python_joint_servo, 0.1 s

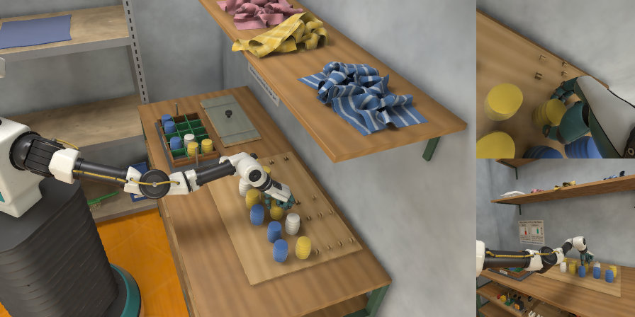R joints 43 61 39 31 -61 20, 381 -825 65, 0 0 -100, 49 -87 0, 44, tips 15 16 125, 24 76 125, 6 74 125, -10 40 60, -21 39 54. Torso joints 319. Base. Camera -551 -1086 1116, 69 31 -65, 41 -91 0
arm.servo_j([0.743, 1.060, 0.675, 0.533, -1.057, 0.354])
arm.gripper.move(0.044)
arm.move_thumb(0.015, 0.016, 0.125)
arm.move_index(0.024, 0.076, 0.125)
arm.move_middle(0.006, 0.074, 0.125)
arm.move_ring(-0.010, 0.040, 0.060)
arm.move_little(-0.021, 0.039, 0.054)
torso.move(0.319)
base.move(0.000, 0.000, 0.000)

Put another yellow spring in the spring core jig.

arm.servo_j([0.739, 1.085, 0.728, 0.544, -1.108, 0.368])
arm.gripper.move(0.029)
arm.move_thumb(0.016, 0.032, 0.122)
arm.move_index(0.023, 0.068, 0.124)
arm.move_middle(0.006, 0.067, 0.123)
arm.move_ring(-0.010, 0.041, 0.057)
arm.move_little(-0.021, 0.040, 0.052)
base.move(0.000, 0.000, 0.001)
